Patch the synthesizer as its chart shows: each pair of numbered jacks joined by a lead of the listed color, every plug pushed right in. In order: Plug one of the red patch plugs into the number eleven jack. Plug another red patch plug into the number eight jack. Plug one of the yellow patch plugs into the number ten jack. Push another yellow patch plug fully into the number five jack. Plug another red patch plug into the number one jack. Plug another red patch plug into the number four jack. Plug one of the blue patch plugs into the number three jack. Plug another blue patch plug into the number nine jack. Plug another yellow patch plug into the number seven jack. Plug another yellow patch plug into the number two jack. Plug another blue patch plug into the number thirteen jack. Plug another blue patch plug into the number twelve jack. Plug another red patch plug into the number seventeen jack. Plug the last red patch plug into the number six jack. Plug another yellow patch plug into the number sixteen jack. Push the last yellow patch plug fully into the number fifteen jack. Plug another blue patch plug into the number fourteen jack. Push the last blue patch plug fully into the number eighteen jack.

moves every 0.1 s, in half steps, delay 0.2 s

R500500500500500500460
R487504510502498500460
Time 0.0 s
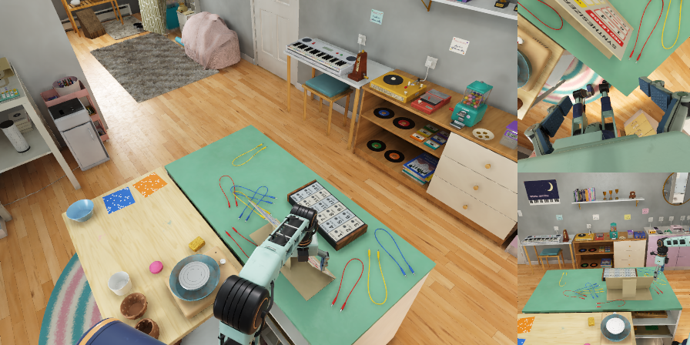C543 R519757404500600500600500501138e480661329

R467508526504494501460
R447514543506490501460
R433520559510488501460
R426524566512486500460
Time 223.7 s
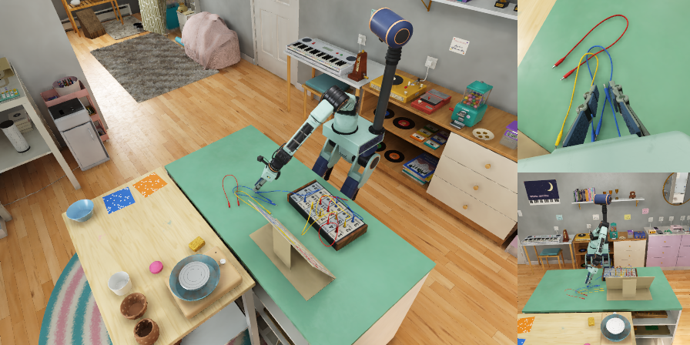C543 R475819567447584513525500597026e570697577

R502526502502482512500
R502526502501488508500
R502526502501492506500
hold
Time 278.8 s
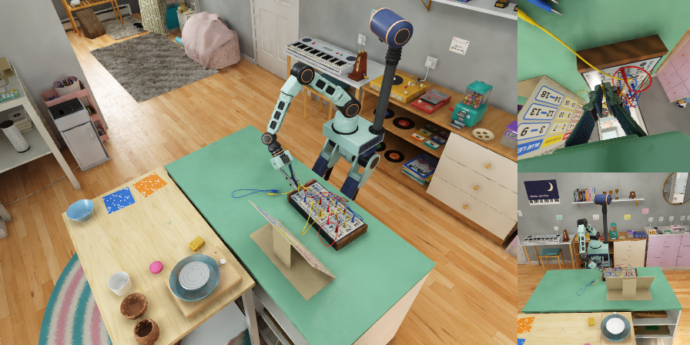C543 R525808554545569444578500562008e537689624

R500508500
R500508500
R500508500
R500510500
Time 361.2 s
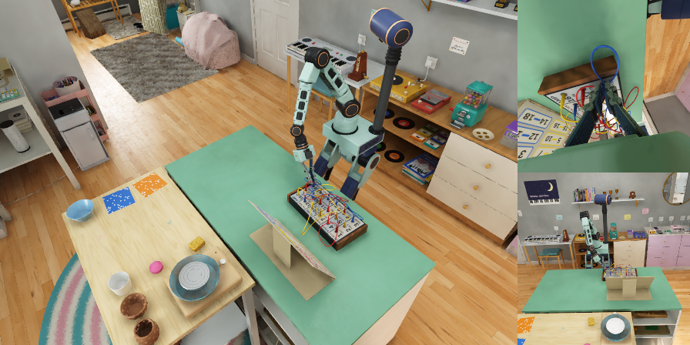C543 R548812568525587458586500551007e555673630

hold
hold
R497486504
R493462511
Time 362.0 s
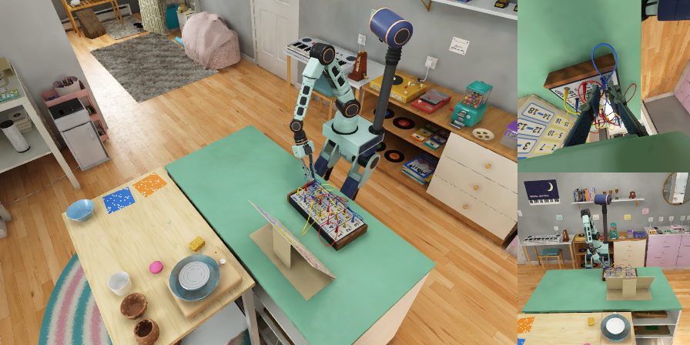C543 R546802570524589461584501554018e567666630

R501450494520470518500
R506452487518472518500
R512454480517472520500
R519460475517472520500
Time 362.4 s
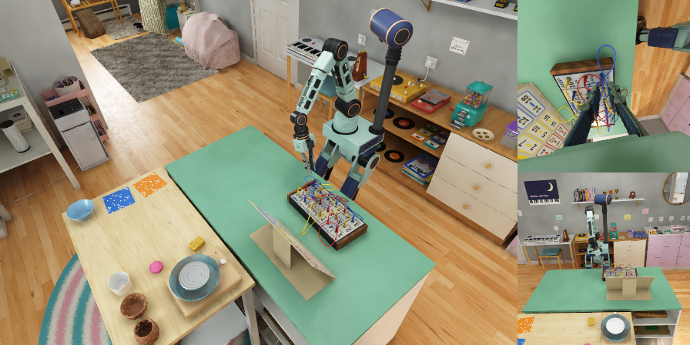C543 R546792570521595478572500569018e576663628

R523466473515472520500
R526472468513472521500
R532478466513472523500
R535484461511472523500
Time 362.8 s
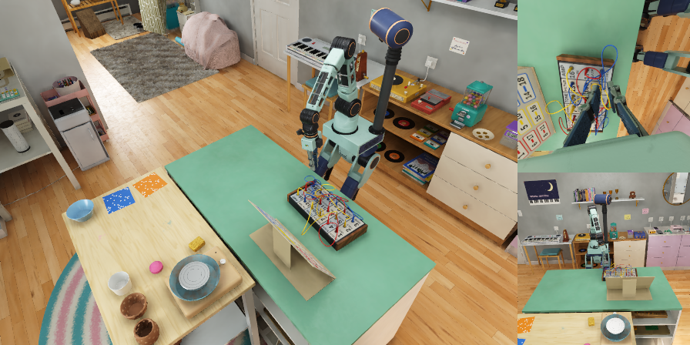C543 R549783565509599493556500583018e584662627

R535490461509472523500
R534492463509472523500
R536494463507472523500
R538496463505470526500
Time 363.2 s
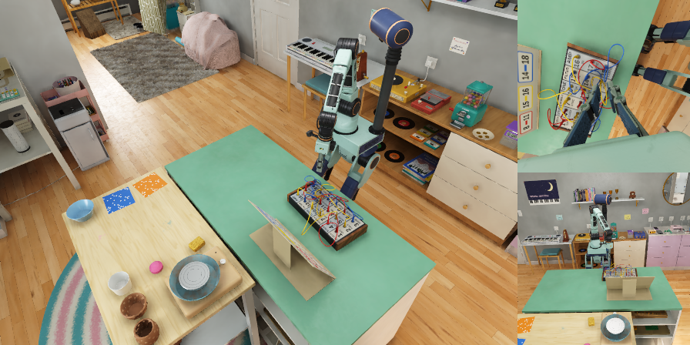C543 R557779555490599503535500594018e589662622

R538498465505472526500
R538500465503472524500
R536500463501472524500
R536500465499472524500
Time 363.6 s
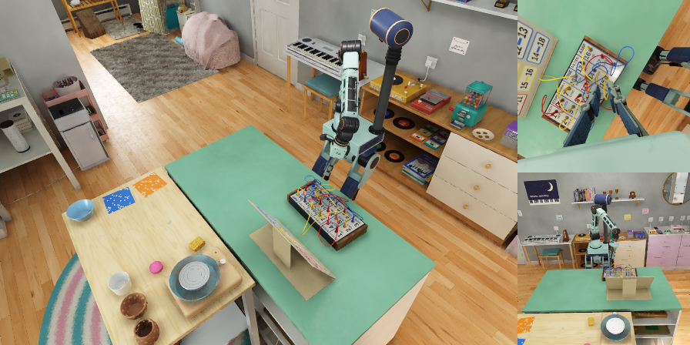C543 R564778548474596505517500599018e591663618

R538502465499472526500
R538504467497472527500
R534506469497474523500e511508476
R529506474497476521500
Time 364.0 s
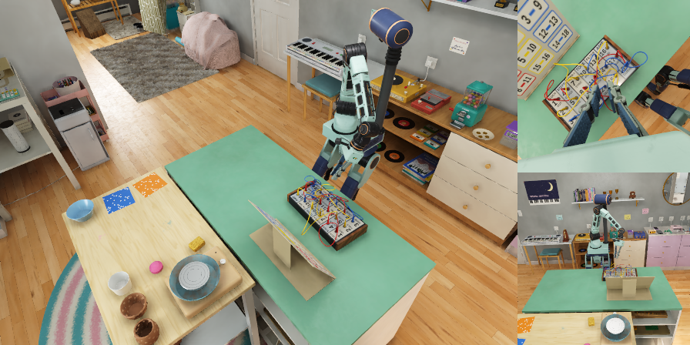C543 R573779539453588497493500600018e596665611

R523508479496480517500
R520508483496484513500
R513506490497490508500
hold
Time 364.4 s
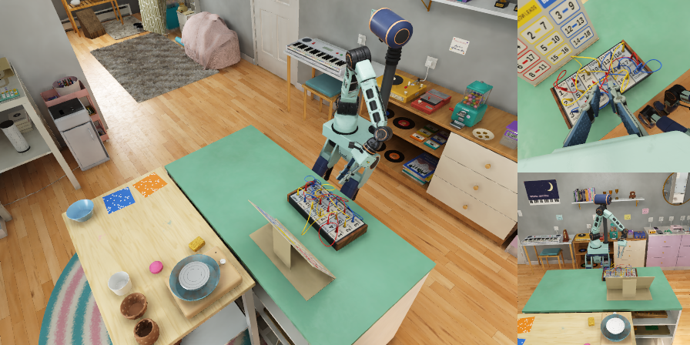C543 R578780534443581487478499598018e597666607

hold
hold
hold
hold
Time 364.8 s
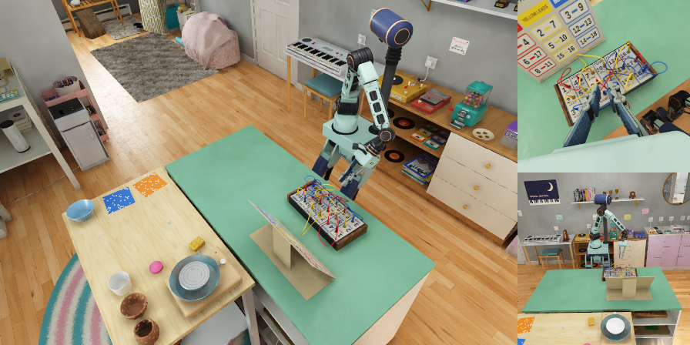C543 R580781533440579484474500596018e598667605

hold
hold
hold
hold
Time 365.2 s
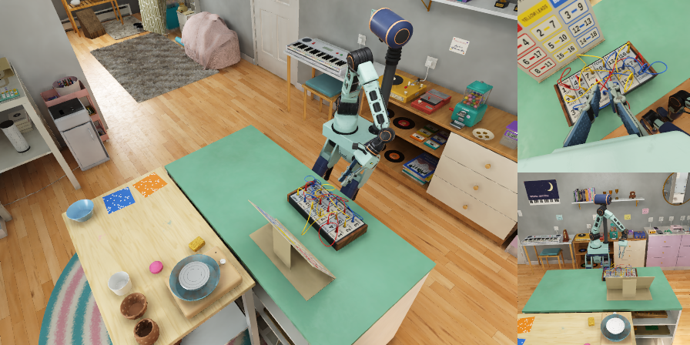C543 R580781533441579484474500596018e598667605

hold
hold
hold
hold
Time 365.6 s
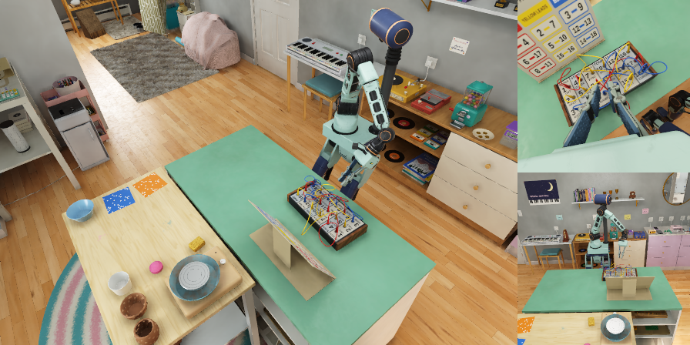C543 R580781533441579484474500596018e598667605

done
